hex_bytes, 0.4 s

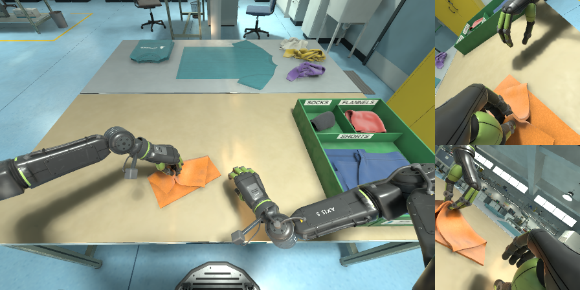R 59 564 299, -24 81 54, -33 -59 74, 33, tips 15 23 125, 21 71 125, 4 70 125, -12 71 122, -28 73 109. L -162 566 344, 0 100 -1, -95 -1 -31, 0, tips 17 -45 121, 21 -60 126, 4 -55 124, -12 -52 122, -27 -53 110. Base. Head 0 50. Camera 1439, 0 77 64, 100 0 0

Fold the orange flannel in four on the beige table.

800800800800800800A8080080080080080080080080080080080080080080080079C7EF6E9800800800FFF800800800800800800800800800800800800800800800800800800800800
